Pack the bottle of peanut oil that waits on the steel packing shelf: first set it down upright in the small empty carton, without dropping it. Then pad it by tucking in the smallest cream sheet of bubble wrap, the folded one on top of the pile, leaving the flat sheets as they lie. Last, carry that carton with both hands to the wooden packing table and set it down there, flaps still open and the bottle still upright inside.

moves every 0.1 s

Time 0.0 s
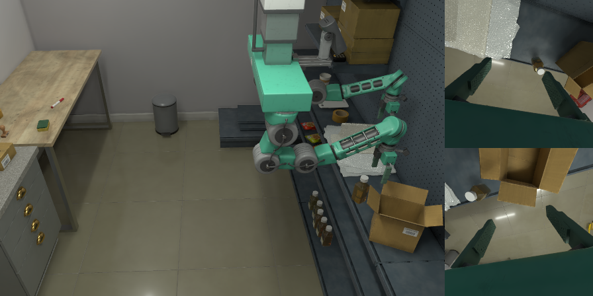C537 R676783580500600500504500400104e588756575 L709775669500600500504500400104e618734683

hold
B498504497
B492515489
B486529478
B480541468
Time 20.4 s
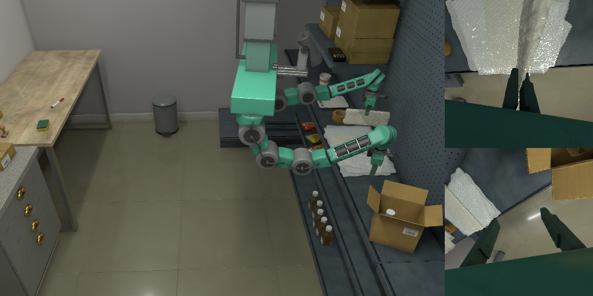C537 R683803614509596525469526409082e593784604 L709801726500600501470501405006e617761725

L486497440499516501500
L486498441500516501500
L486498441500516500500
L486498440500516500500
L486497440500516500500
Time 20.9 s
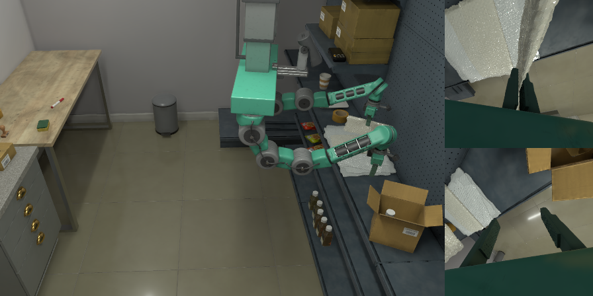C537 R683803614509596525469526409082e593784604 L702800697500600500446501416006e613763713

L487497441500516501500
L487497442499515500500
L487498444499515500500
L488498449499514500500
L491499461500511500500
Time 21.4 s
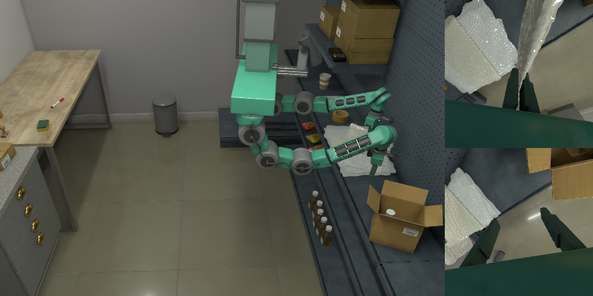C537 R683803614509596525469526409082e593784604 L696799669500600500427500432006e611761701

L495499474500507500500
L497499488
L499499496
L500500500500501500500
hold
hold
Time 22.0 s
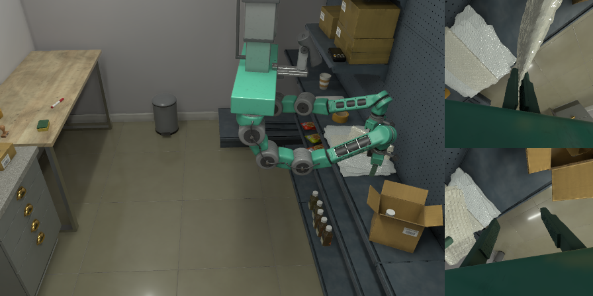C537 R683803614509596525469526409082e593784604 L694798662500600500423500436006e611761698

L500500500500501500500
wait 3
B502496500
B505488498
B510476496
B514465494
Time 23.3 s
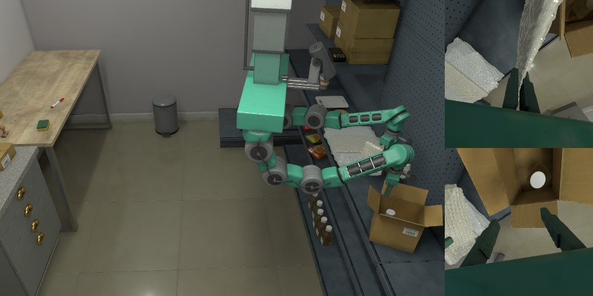C537 R690803575510596525466526410082e599784568 L702798623500600500420500440006e620761662

B525439490
B524442491
B522447492
B519454493
B515462493
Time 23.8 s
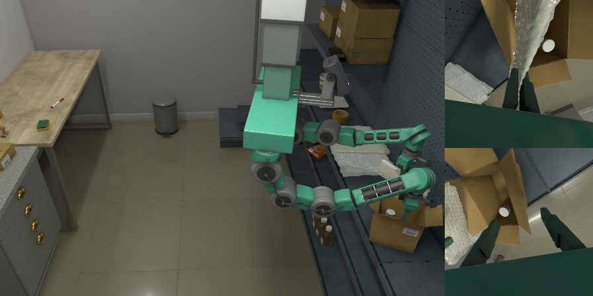C537 R695803538510596524463526411082e604784535 L709798585500600500418500442006e628761628

L500500502500500500500 B511472495
B507483497
L500500502
hold
hold
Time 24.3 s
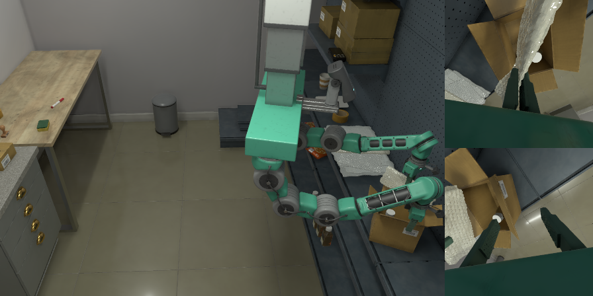C537 R695803528511596524462527411082e605784526 L710798576500600500418500443006e630761618

hold
hold
hold
hold
L500500500500500500500
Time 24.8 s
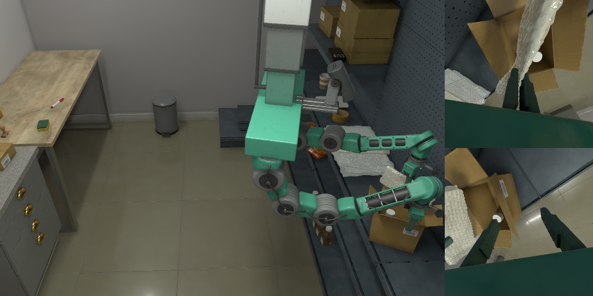C537 R695803528511596524462526411082e605784526 L710798576500600500418500443006e630761619

hold
L500501500
L500508499
L500517499
L500532497
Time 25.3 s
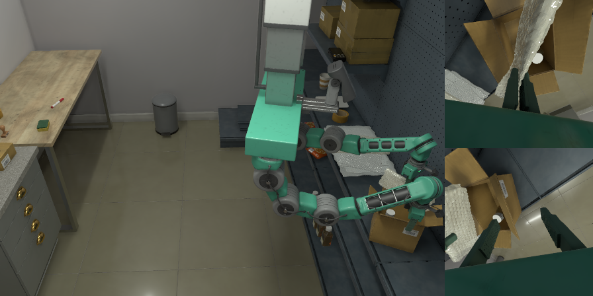C537 R695803528511596524462526411082e605784526 L710802575500600500418500442006e630762618

L500542496
L500549496
L501547496
L502544497
L503540497
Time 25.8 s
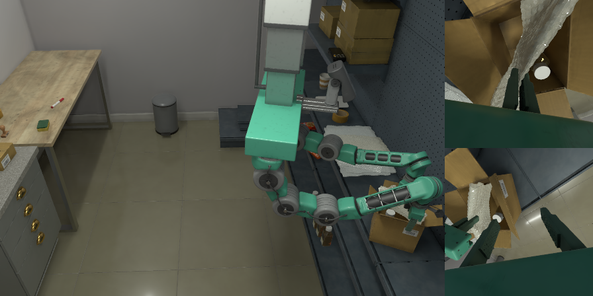C537 R695803528511596524462526411082e605784526 L711825574500600500418500442006e629774618

L503538496
L504538495
L504534494
L506530493
L507527491
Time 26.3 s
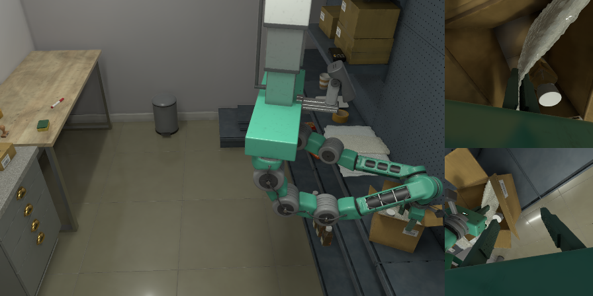C537 R695803528511596524462526411082e605784526 L713841571500600500418500442006e630778617

L507526490
L506521490
L505517492
L503509495
hold
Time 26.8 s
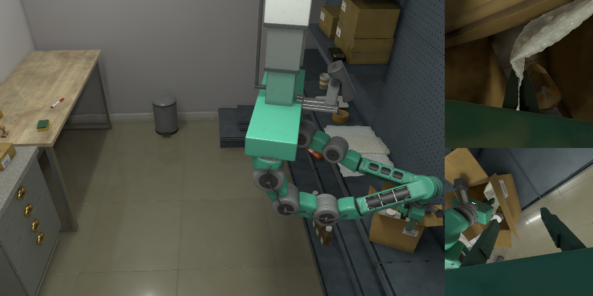C537 R695803528511596524462526411082e605784526 L715850567500600500419500442006e634774614

hold
hold
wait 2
L500500500500501500540
L500500500500501500540
L500500500500501500540
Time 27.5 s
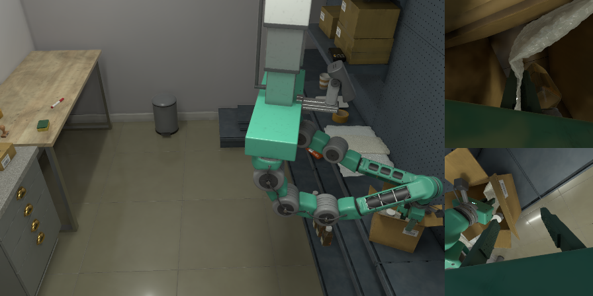C537 R695803528511596524462526411082e605784526 L715850567500600500418500443012e634774614

L500500500500500500540
L500500500500500500540
L500500500500500500539
hold
hold
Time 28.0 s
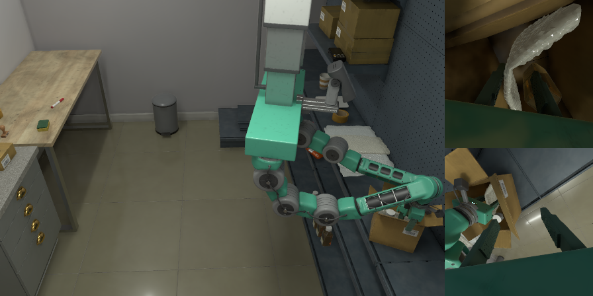C537 R695803528511596524462526411082e605784526 L715850567500600500418500443054e634774614

hold
hold
L500499500
L500493500
L500486500
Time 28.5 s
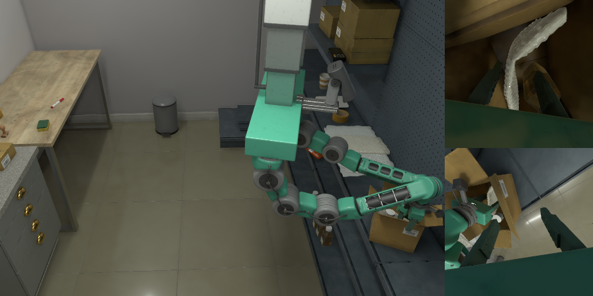C537 R695803528511596524462526411082e605784526 L715848567500600500418500443062e634774614

L500478500
L500474500500500500508
Re500501500 L500471500e500490500
L500467500
L500459500
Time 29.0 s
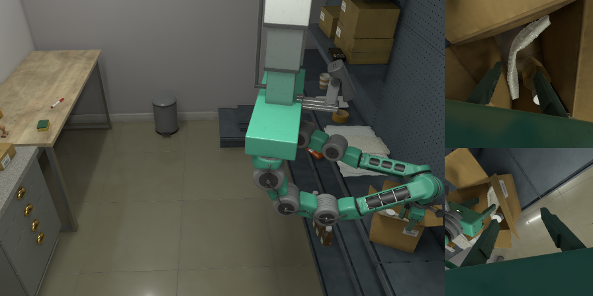C537 R696803528511596524462526411082e605784526 L715834567500600500418500443062e633771614

L500451500
L500445500
L500445503500499501512
L500451511498494502500
L500461519496490504500
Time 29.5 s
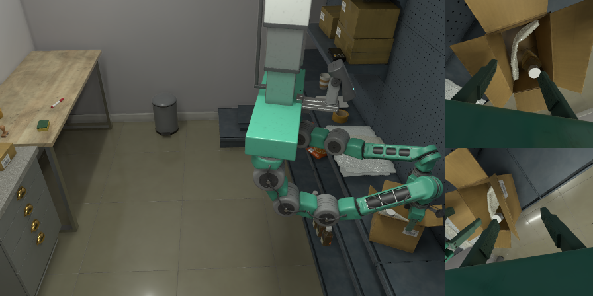C537 R695803528511596524462526411082e605784526 L715809569499600498421498439082e634763615

R500501503 L500477527495486505500
R500503506 L499492530495484506500
R500505510 L499500532494482506500
R499508513 L499502531494482506500
R500510517 L500501531494483505500
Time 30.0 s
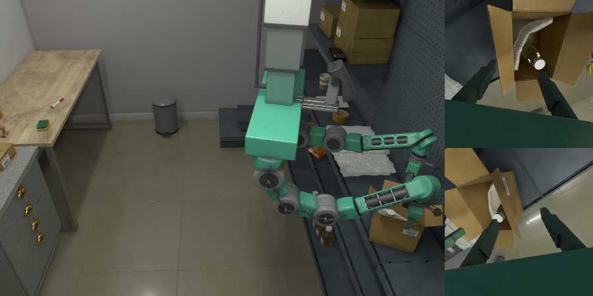C537 R695805532511596524462526411082e605785527 L715805584492599487442485420082e634766625

R500511519 L500501530494484505500
R500509519 L500502528494484505500
R500508515 L500504524495486504500
R500506511500499500500 L500509516496491503500
R500504507 L500512508498496502500
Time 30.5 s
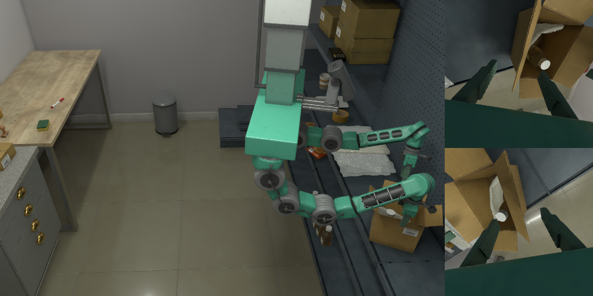C537 R695809540510596524462526411082e604789531 L715808595490597476461474411082e633772633

L500509502
Re498494501 Le497497501
hold
hold
L500501500
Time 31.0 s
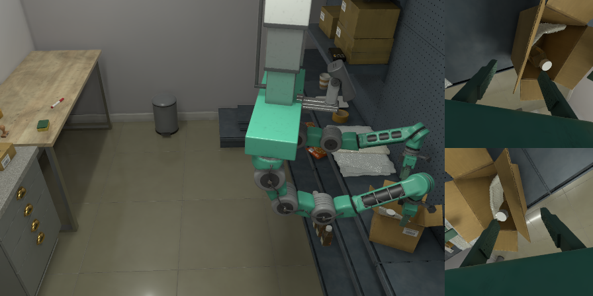C537 R695809541510596524462526411082e603787531 L715809596489597476462474411082e633773634

hold
hold
hold
R499501501
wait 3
R501506501 L499506499
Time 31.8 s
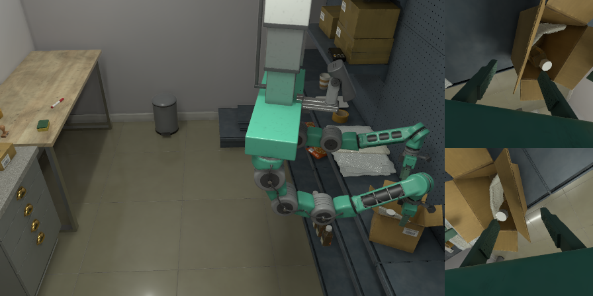C537 R695810541510596524462526411082e603788531 L715809596489597476462474411082e633773634

R502513503 L498514497e497506500
R502523506 L497524495e494510499
R502530508 L497530493500499500500
R503534509 L496533492
R503533509 L496533491
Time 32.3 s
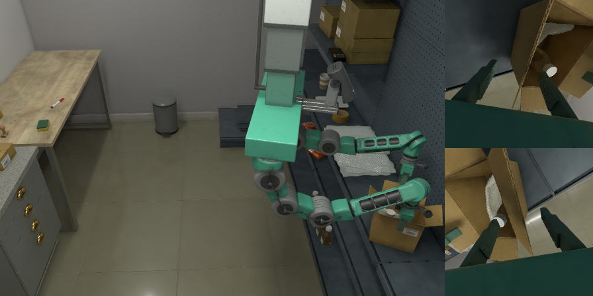C537 R696821544510597524462526411082e602793532 L714821593489597476462474411082e631778633

R504533508 L497533491
R503531508500500500460 L497531492500500500460
R504521509500500500460 L496521492500500499460
R505511510500500500460 L496511491500500499460
R505502510500500500460 L496503490
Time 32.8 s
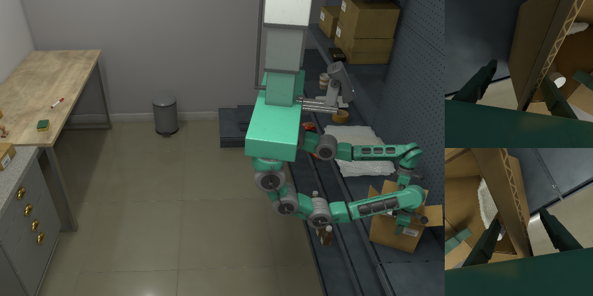C537 R698833548510597524462526411074e601796534 L712833589490597476462474411082e628784632

R505499510500500500460 L495499489
R505497510500500499460 L495497489500500501460
R504497510500500500468 L496496490500500501460
R502498507 L498498494500500500465
hold
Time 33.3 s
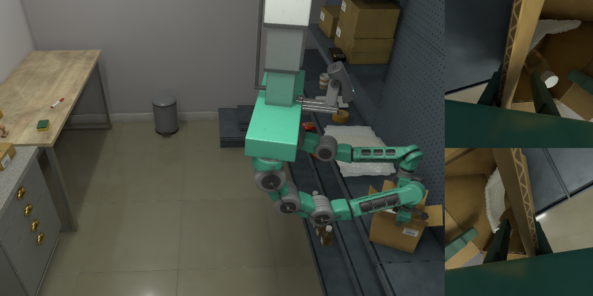C537 R700832553510597524462526411029e602795536 L710832584490597476462474411041e628784630

hold
R499500500500500500476 L500499500500500500468
L500499500
hold
hold
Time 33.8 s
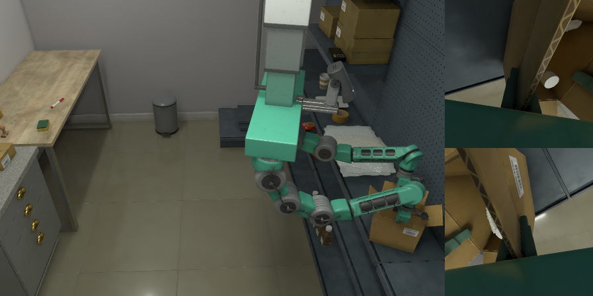C537 R700832552510597524462526411006e602795536 L710832585490597477463475411006e628784630

R501499501
hold
hold
hold
hold
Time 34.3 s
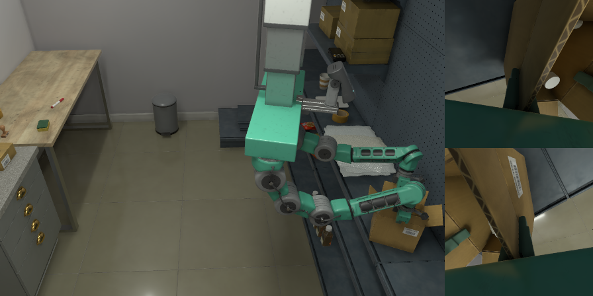C537 R700832552509597523463525411004e602795536 L710832585490597477463475411004e628784630

hold
R501495502501501499500 L499495498
R501490502 L499490498
R501481502 L500482498
R502474501 L500474497
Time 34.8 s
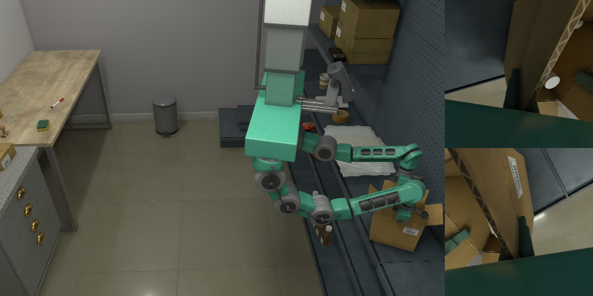C537 R699830552509597523462525411004e603794536 L710829585491597478462476411004e628783630

R502464501 L500465497
R502458501 L500459498498500501500
R502454501 L499456498
R502455502 L500456499
R501460501 L499461498
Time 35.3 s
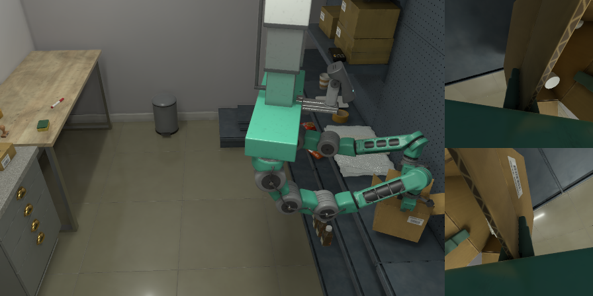C537 R700812552510597523462525411004e607787536 L710811585491597478462476411004e630775629

R501467501 L499468498
R501476501 L499477498
R501483501 L499484498
R501490501 L499491498
hold
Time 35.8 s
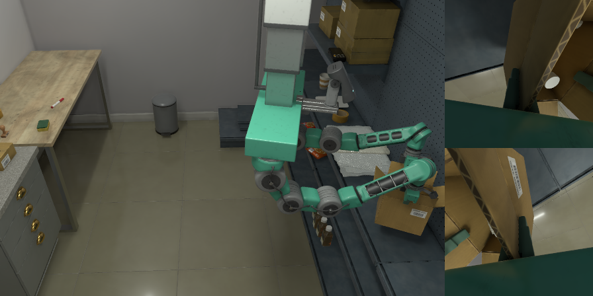C537 R700802552510597523462525411004e609782536 L710801585491597478462476411004e631770629

hold
hold
hold
B496501502
B491503507
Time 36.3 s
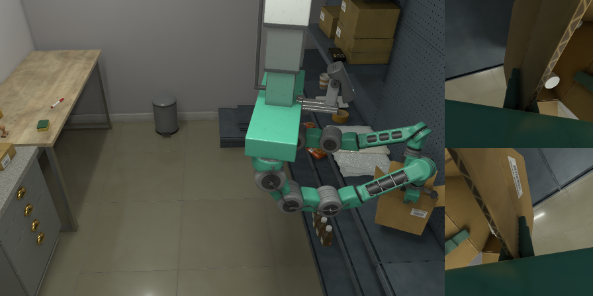C537 R700801552510597523463525411004e608782536 L710801585491597477462476411004e631770629

B484504512
B477505518
B469507522
L498499499 B463508527
B458509531
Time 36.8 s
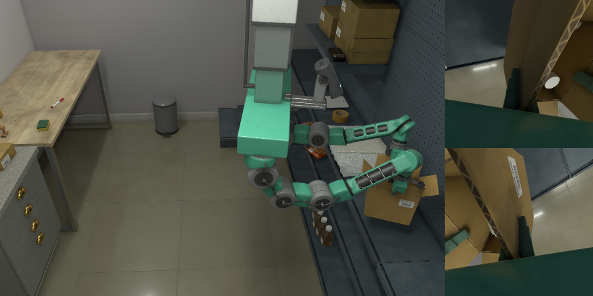C537 R690802568508597523469525408004e600782546 L697801601492597477469476408004e616770640

B453510535
B447511539
B443511542
B438512545
B435513548
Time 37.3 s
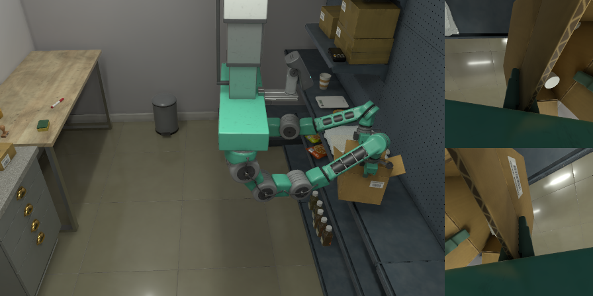C537 R668801595505597524481525405004e579782563 L671801629495597476481475405004e581770659

B432513550
B430513552
B429513552
B427514554
B427514554
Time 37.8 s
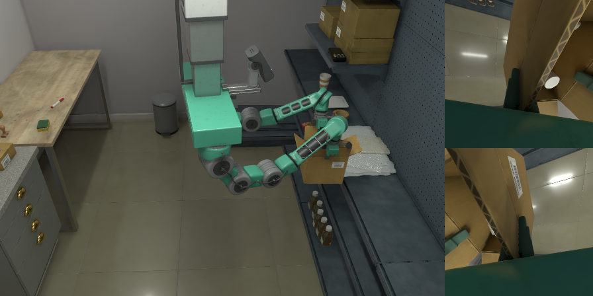C537 R626801632500597524501524403004e549781581 L622801666501597475501475403004e532770675

B428514553
B430513552
B431513551
B433513549
B436513547
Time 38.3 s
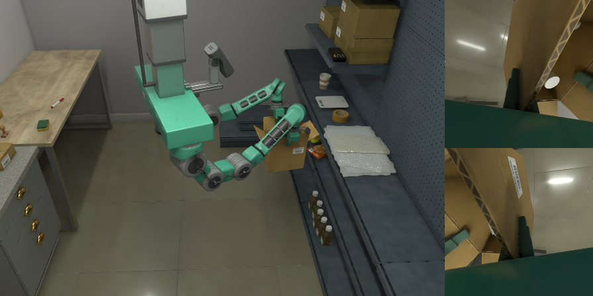C537 R581801658495597524520525405004e515782593 L570801690505597476520475405004e481770682

B439512545
B444511542
B449510538
B454510534
B459509530
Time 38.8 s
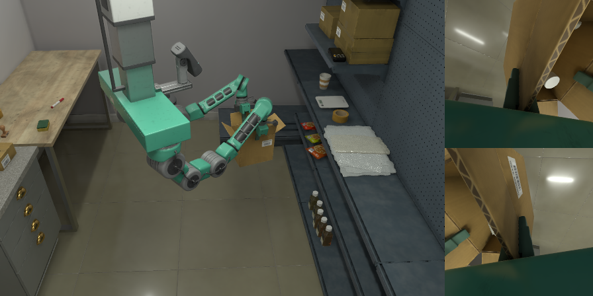C537 R543801672492597523534525409004e488782597 L528801702509597477534475409004e440770680

B465508526
B472506521
B478505516
B485503511
B492502506
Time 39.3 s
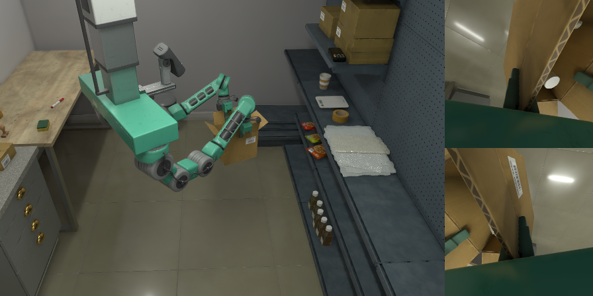C537 R524801676490597522540525412004e474782598 L507801705510597478540475412004e421770677

B498501503
B503501503
B507501505
B510501509
B513502512
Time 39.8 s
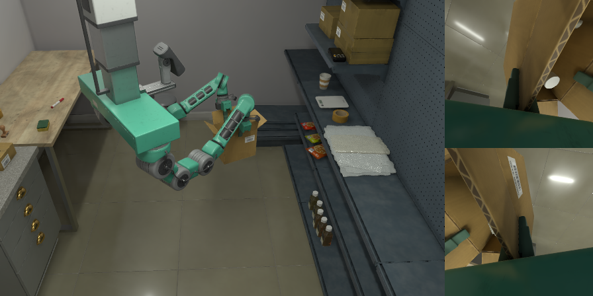C537 R523801680489597522542525413004e476782601 L506801709511597478542475413004e421770679

B517503516
B521503519
B525504522
B528504525
B531505528
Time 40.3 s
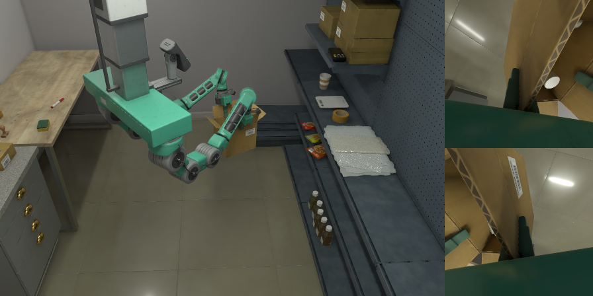C537 R526801697488597521548525416004e483782615 L506801725512597479548476416004e423770689

B534506531
B538507533
B541507536
B544507539
B547508542
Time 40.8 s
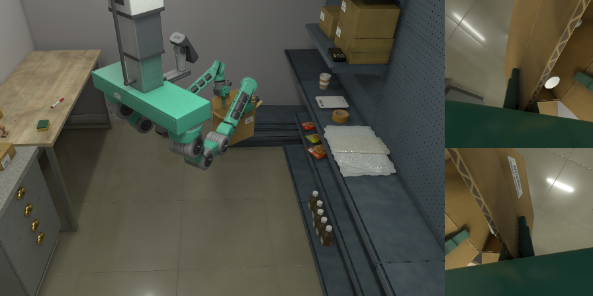C537 R526801724486597520558525422004e495782641 L504801750515597480558475422004e426770707

B550509545
B552510547
B555510549
B557510551
B559511553
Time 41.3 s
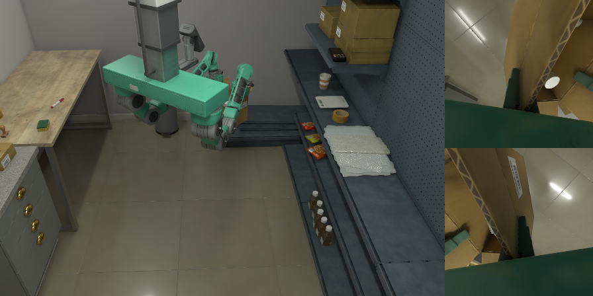C537 R521801770482597517571525434004e505782679 L494801790518597484571475434004e425770731

B562512556
B564512557
B566513559
B568513561
B569514562
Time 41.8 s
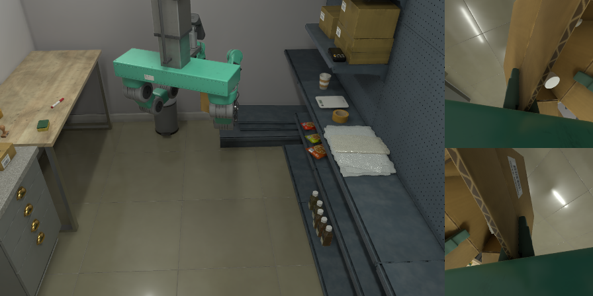C537 R504801819479597512584524451004e508782726 L473801833521597488584475451004e419770760

B571514563
B572514565
B573514566
B574515567
B575515567
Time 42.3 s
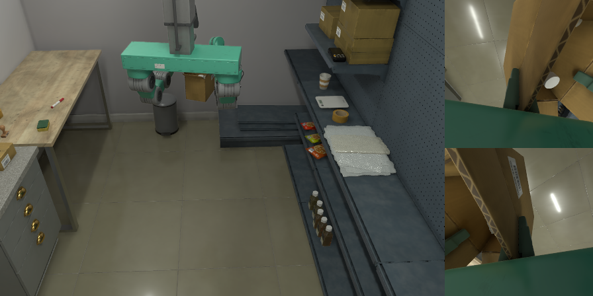C537 R474801868477597507593524473004e500782779 L440801874524597493593475473004e405770791

B576515568
B576515568
B576516568
B575516568
B576515569
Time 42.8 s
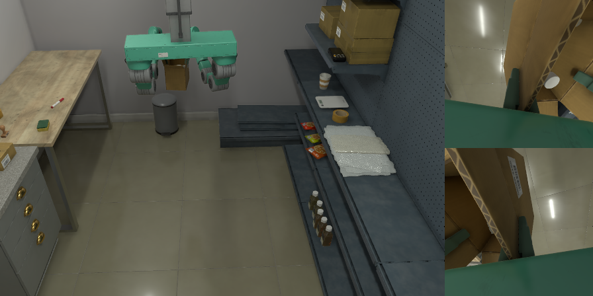C537 R429801910476597501597524497004e477782831 L395801908525597499597475497004e382770818

B576515568
B576515567
B575515567
B575515568
B573515566
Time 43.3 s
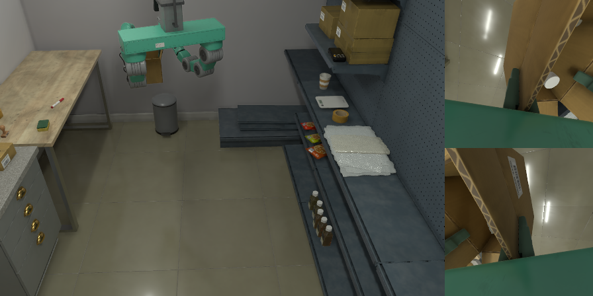C537 R376801940476597495594525522004e443782875 L344801929524597506594475522004e354770839

B572514565
B572514564
B570514563
B568514561
B567513560
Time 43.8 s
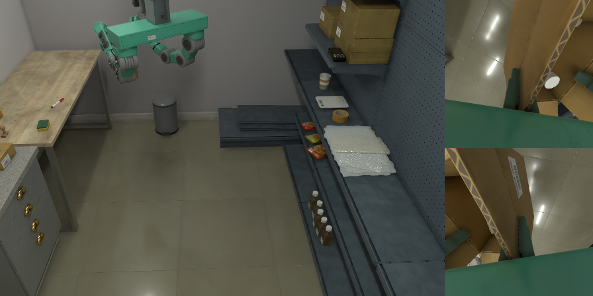C537 R322801954478597489587525543004e401782907 L293801936522597511587475543004e324770852

B565512559
B563512557
B561511555
B558511552
B557510550
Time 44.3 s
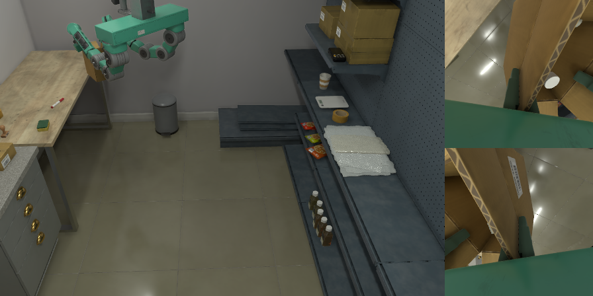C537 R272801956481597485576525560004e359782927 L247801933519597515576475560004e295770856

B554510548
B551509546
B548509543
B546508541
B543507538
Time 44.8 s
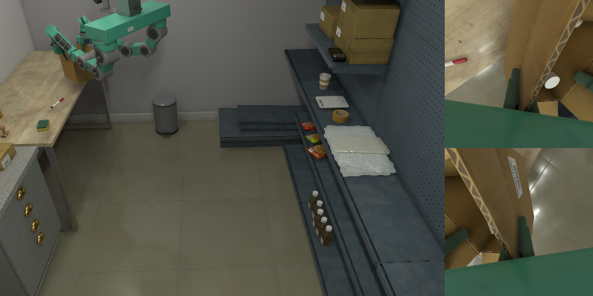C537 R232801950484597482565524572004e323782936 L212801923516597518565475572004e272770856

B539506535
B536506532
B533506530
B530505527
B526504523
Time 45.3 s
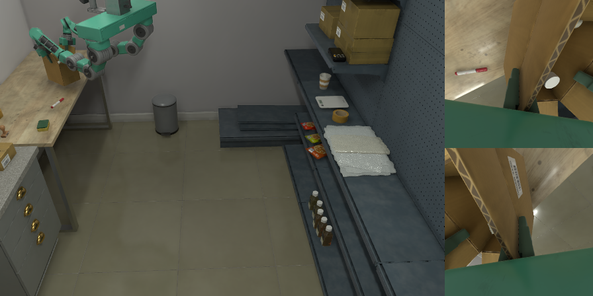C537 R205801942486597480556525579004e297782939 L188801913514597520556476579004e256770853

B523503520
B519503517
B515503514
B512502511
B509501507
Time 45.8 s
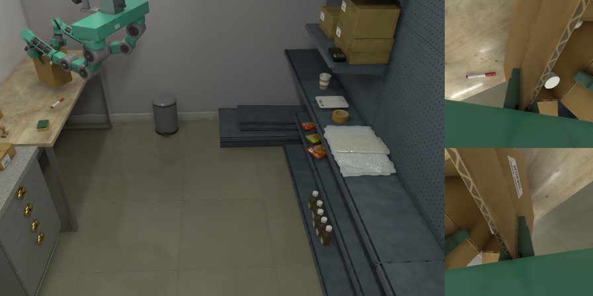C537 R192801937487597479551525582004e284782939 L177801907513597521551475582004e247770851

B505500504
hold
hold
hold
hold
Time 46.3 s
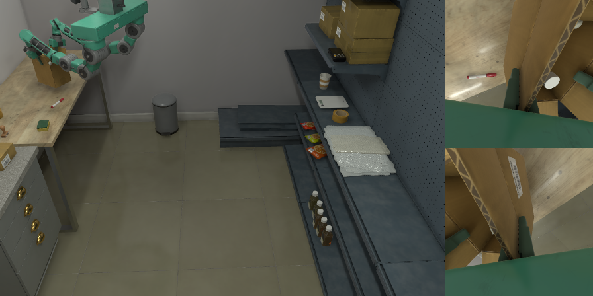C537 R190801936487597479550525583004e282782939 L175801906513597521550475583004e246770851

R499504500500500500500 L499504500500500500500
R500509500 L500509500
R500517500 L500517500
R500521500 L500521501
R500523500 L500524500
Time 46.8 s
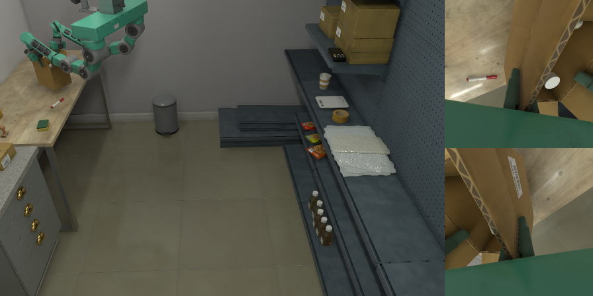C537 R190807936487597480550524583004e283785939 L175807906512597520551476583004e247773850

R500521500 L500522500
R500517500 L500517500
R500513500 L500513500
R499509500 L500509500
R499508500 L500508500
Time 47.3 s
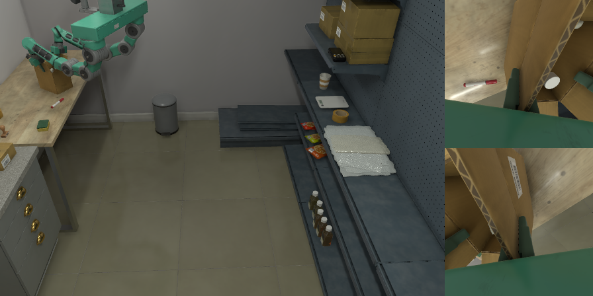C537 R190816936487597480550524583004e285789938 L175815906512597520550476583004e248778850

R500508500 L500508500
R500506500 L500507501
R500505500
R501505501499500501500 L501504501
hold
